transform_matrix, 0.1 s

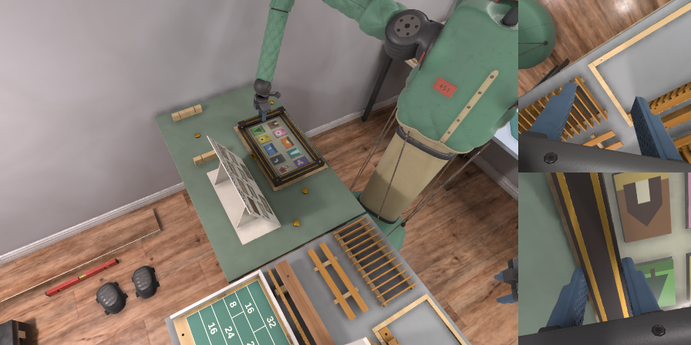R 218 -755 54, -1 0 -100, 38 93 0, 35. L 503 408 334, 0 0 -100, 92 39 0, 58. Base. Camera 1136 1 1267, -43 -36 -83, -65 76 1
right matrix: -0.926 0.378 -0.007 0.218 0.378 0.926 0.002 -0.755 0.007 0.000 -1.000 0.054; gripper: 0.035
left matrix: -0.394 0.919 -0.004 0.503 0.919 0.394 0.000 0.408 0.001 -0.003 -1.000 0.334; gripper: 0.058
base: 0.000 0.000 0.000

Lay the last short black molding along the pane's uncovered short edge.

right matrix: -0.926 0.378 -0.007 0.218 0.378 0.926 0.003 -0.756 0.008 0.000 -1.000 0.053; gripper: 0.029
left matrix: -0.394 0.919 -0.003 0.503 0.919 0.394 -0.001 0.408 0.001 -0.003 -1.000 0.334
